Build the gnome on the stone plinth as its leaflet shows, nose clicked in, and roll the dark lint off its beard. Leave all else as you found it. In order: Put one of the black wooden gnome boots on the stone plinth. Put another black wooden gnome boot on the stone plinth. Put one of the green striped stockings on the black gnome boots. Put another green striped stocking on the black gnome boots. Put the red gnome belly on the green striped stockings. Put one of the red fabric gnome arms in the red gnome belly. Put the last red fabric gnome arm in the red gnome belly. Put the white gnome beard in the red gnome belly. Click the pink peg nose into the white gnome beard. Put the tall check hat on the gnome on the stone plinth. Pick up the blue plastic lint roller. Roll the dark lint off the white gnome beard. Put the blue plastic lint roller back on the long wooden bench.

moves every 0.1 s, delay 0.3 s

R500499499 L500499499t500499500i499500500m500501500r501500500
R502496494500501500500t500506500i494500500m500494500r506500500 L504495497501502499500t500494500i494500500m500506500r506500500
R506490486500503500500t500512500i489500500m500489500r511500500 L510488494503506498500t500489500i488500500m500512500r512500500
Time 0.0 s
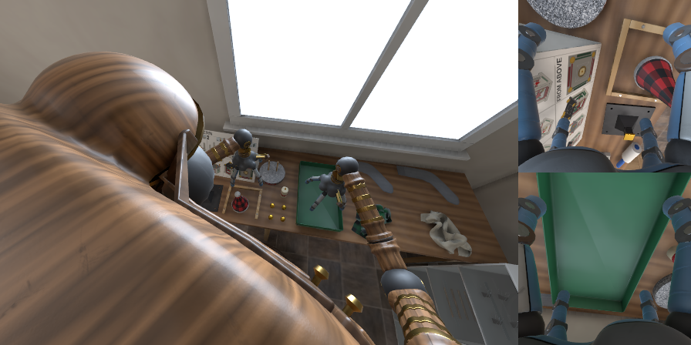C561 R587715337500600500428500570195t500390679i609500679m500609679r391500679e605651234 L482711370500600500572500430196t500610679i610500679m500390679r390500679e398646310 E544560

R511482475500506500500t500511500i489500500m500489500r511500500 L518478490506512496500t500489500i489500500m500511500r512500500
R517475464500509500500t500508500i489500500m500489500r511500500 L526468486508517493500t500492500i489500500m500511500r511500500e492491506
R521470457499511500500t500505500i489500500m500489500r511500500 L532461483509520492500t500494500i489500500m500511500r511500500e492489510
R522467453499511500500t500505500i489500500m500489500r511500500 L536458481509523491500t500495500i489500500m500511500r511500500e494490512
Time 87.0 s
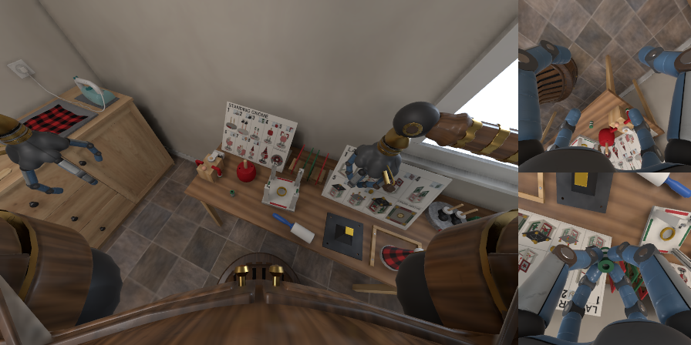C557 R594638328499600500442499581018t500483679i519500679m500520680r482501679e670558260 L338629332500600500411500545130t500575679i574500679m500426679r425500679e328569228 E500557

R564500497500503499500e499497463
R564500497500503499500e498497468
R564500496500504499500e497497475
R563500496500504499500e497499480
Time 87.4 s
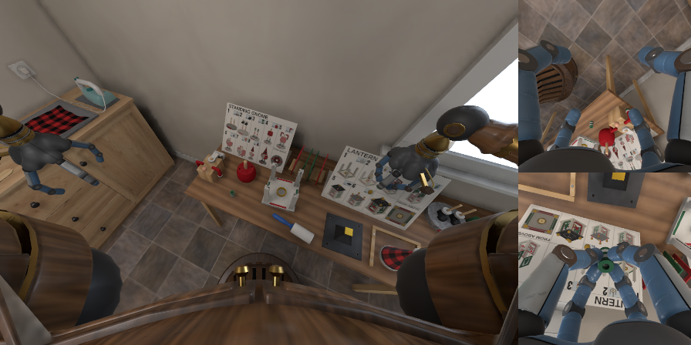C557 R622639327499600500446499584018t500483679i519500679m500520680r482501679e672557237 L338630332500600500411500545130t500575679i574500679m500426679r425500679e328569229 E500557

R563499497500504499500e498500484
R563500497500504499500e498502488
R563500496500503498500e499501492 Le500500502
R562500496501503498500e499502495
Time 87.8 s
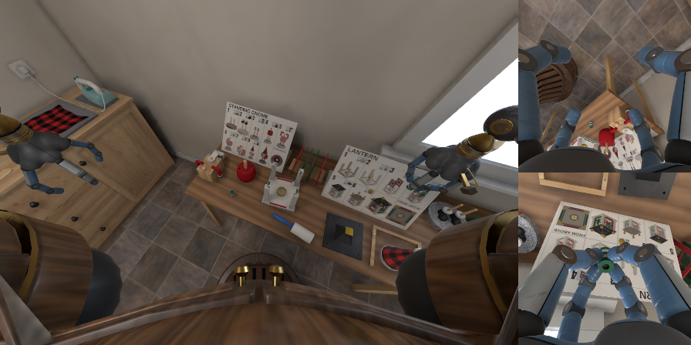C557 R650638325498600500451499587018t500483679i519500679m500520680r482501679e670556224 L338629332500600500411500545130t500575679i574500679m500426679r425500679e328568229 E500557

R563499497501504499500e500500501 Le501496501
R563501496500504499500e501502505
R563499497500504498500e502499511
R562501497500504499500e502504513
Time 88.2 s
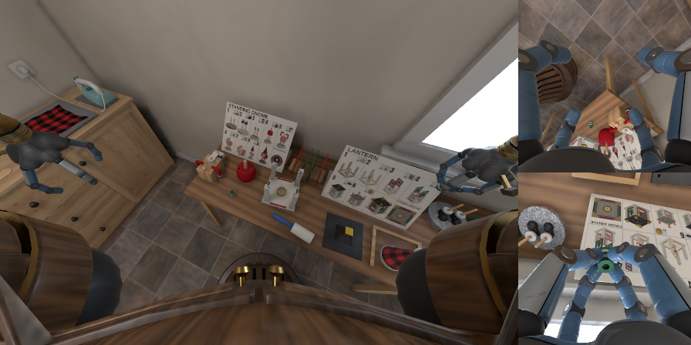C557 R678638323499600500455499589018t500483679i519500679m500520680r482501679e669556220 L338628332500600500411500545130t500575679i574500679m500426679r425500679e327568229 E500557

R563499498500503498500e503503519
R561503498500503498500e503507522
R555515498500503498500e502511523
R545530498500503498500e502517525
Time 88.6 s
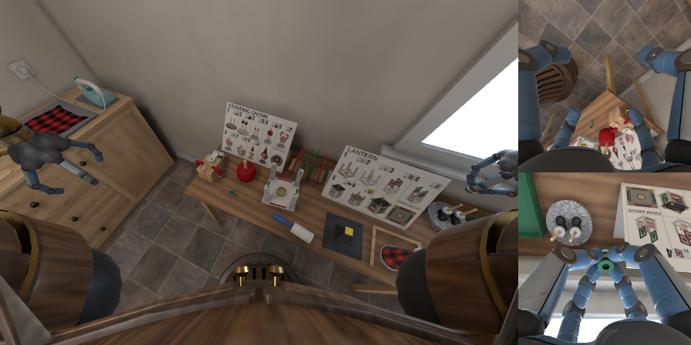C557 R706639322498600500460499592018t500483679i519500679m500520680r482501679e670558224 L338629332500600500411500545130t500575679i574500679m500426679r425500679e327569229 E500557

R526541500e500524517
R509546501e499525509
R500539500
R498523500t501509496m501481490
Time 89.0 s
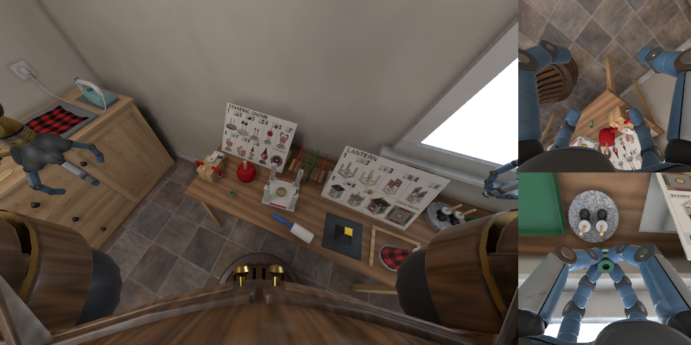C557 R728649321498600500464500593018t500483679i519500679m500520680r482501679e671565234 L338631332500600500411500545130t500575679i574500679m500426679r425500679e327570229 E500557

R498510501
R498503500
hold
hold
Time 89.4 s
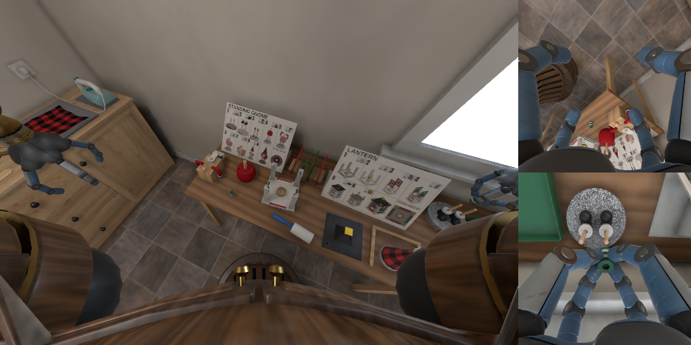C557 R729662321499600500464500593018t500483680i519500679m500520680r482501679e671573237 L338629332500600500411500545130t500575679i574500679m500426679r425500679e327569229 E500557

hold
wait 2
R498498500
hold
R499499499
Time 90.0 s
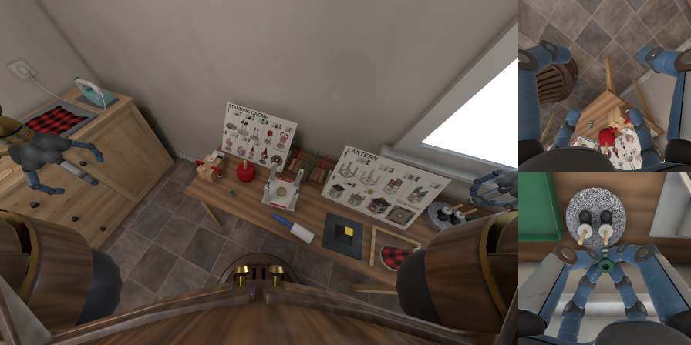C557 R729663321500600500464500593018t500483680i519500679m500520680r482501679e671574237 L338629332500600500411500545130t500575679i574500679m500426679r425500679e327569229 E500557

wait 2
R499507499500501500500
R499514499
R500516499501501500500
R500513499501501500500
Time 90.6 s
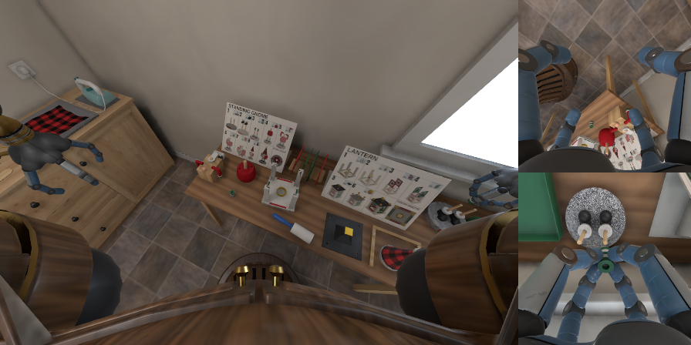C557 R729663321500600500464500593018t500483680i519500679m500520680r482501679e671574237 L338629332500600500411500545130t500575679i574500679m500426679r425500679e327569229 E500557

R500511499e499504503
R499509499
R499507499
R499507499
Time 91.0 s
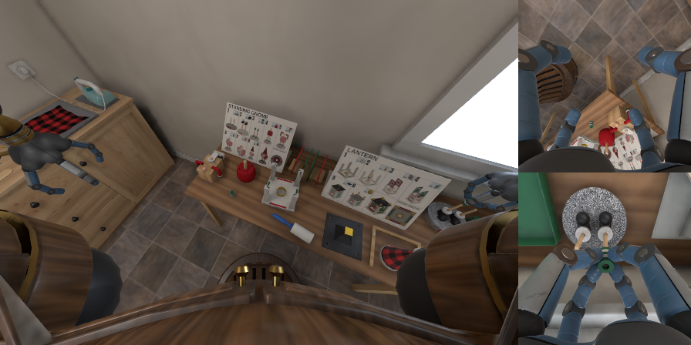C557 R729669321499600500466499594018t500483680i519500679m500520680r482501679e670578237 L338629332500600500411500545130t500575679i574500679m500426679r425500679e327569229 E500557

R500506499
R500505499
hold
R499500499
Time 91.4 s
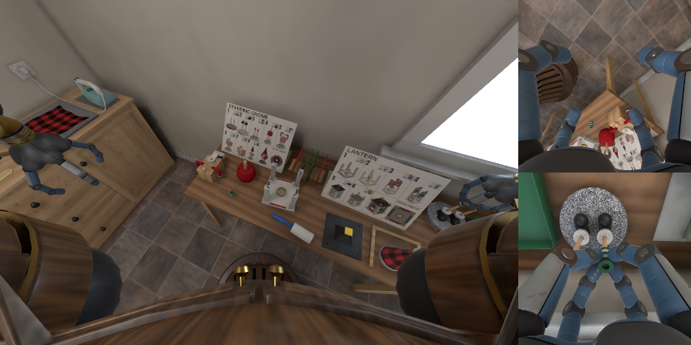C557 R729674321499600500466499594018t500483680i519500679m500520680r482501679e670580238 L338630332500600500411500545130t500575679i574500679m500426679r425500679e327569229 E500557

hold
hold
R499506499
R499515499
R499522500t501509496r514500492
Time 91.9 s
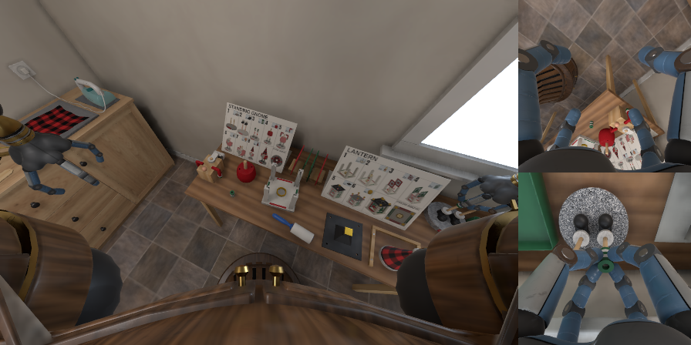C557 R729676321500600500466499594018t500483680i519500679m500520680r482501679e670581239 L338630332500600500411500545130t500575679i574500679m500426679r425500679e327569229 E500557

R500525500e498511508
R500522499t501509495
R499516499
R499510499t501510494i485501491m499481490r515500491
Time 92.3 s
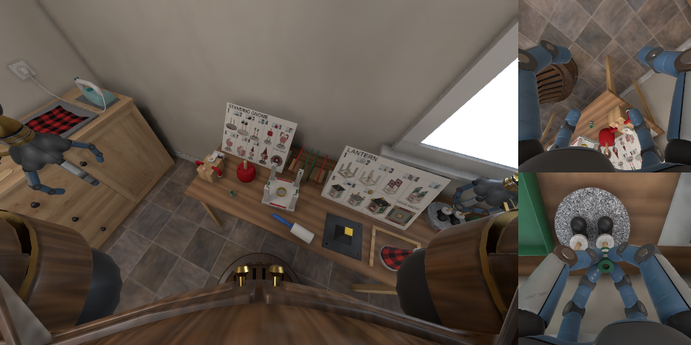C557 R729683321499600500466499594018t500483680i519500679m500520680r482501679e669585240 L338630332500600500411500545130t500575679i574500679m500426679r425500679e327569229 E500557

R500507499
R500504499
R499501499t501507496i488500494m499486493r511500494
Rt500503499i496500498m500495498r504500498
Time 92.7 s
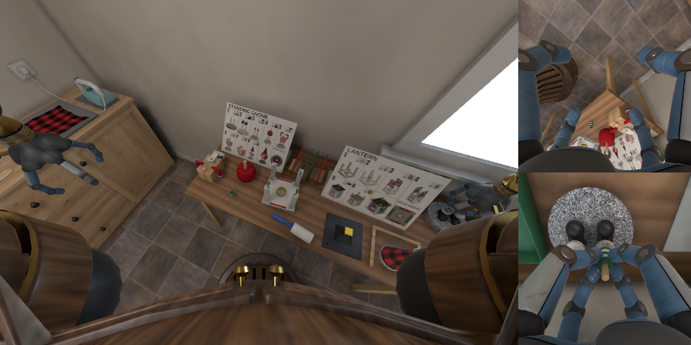C557 R729690321499600500466499594017t500483680i519502678m501520680r482501678e668589242 L338629332500600500411500545130t500575679i574500679m500426679r425500679e327569229 E500557

Rt500499500i501500500m500501500r499500500
Rt500499500i501500500m500501500r499500500
Rt500498500i502500500m500502500r499500500
Rt500498500i502500500m500502500r498500500
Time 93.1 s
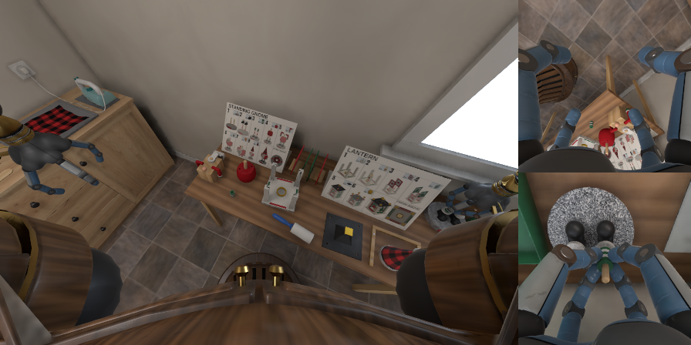C557 R729690321500600501466499594018t500482680i519501678m501520680r481501679e668589242 L338630332500600500411500545130t500575679i574500679m500426679r425500679e328569229 E500557

Rt500493499i506500500m500505499r495500499
Rt500489499i511499500m500509499r489500500
Rt500490499i511499500m499509499
Ri506499501r493499501
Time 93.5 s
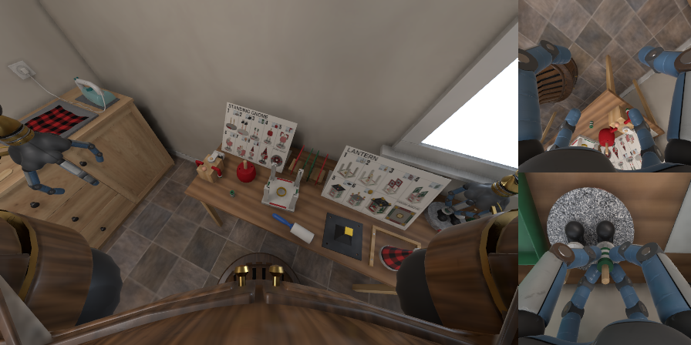C557 R729691321500600500466499594026t500478680i522501678m501523680r478501678e668589242 L338630332500600500411500545130t500575679i574500679m500426679r425500679e327569229 E500557

hold
hold
hold
hold
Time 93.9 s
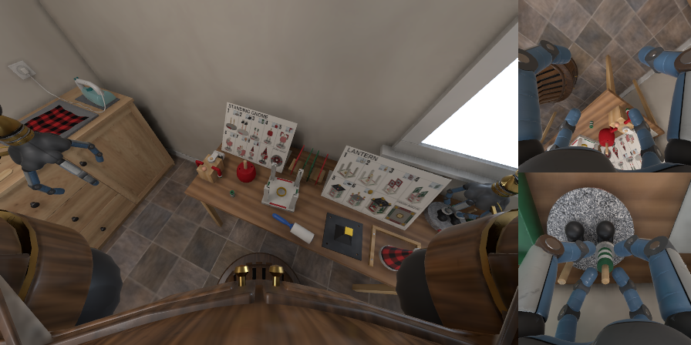C557 R729691321500600500466499594044t500468679i532500679m500532679r469500679e668589242 L338630332500600500411500545130t500575679i574500679m500426679r425500679e327569229 E500557

R500488499
R500476499
R500461498e505479493
R499450499e505472491
R499441499e505466491
R498438499
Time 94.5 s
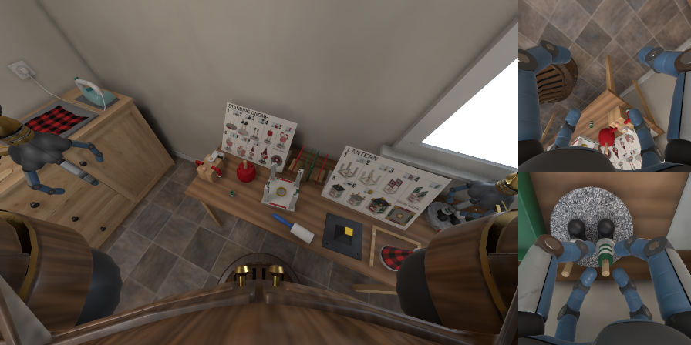C557 R729686321500600500466500594044t500468679i532500679m500532679r468500679e669587241 L338629332500600500411500545130t500575679i574500679m500426679r425500679e327569229 E500557

R492436500
R483439501e502468490
R470448502e501468486
R456458504e499474485
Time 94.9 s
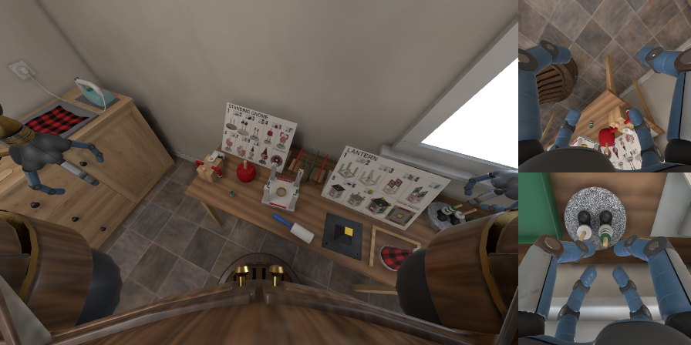C557 R729662321500600501466500594044t500468679i532500679m500532679r468500679e671573236 L338630332500600500411500545130t500575679i574500679m500426679r425500679e327569229 E500557

R445472505e498482484
R439485506e498490487
R437494506e499496492
R436498507e499497494
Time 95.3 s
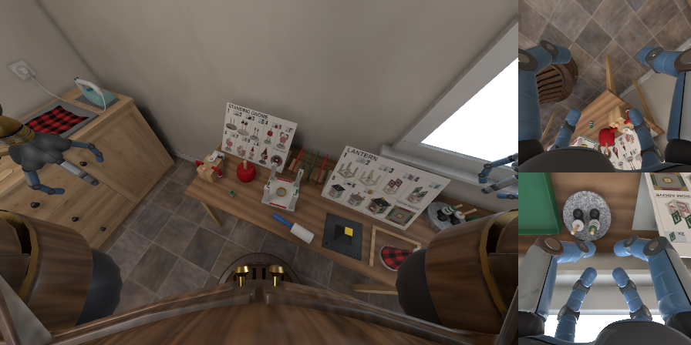C557 R716639322501600501466500594044t500468679i532500679m500532679r468500679e671560228 L338630332500600500411500545130t500575679i574500679m500426679r425500679e327569229 E500557

R436500507e500499500
R436500506e500499502
R436499506e501499506
R435500506e501500511
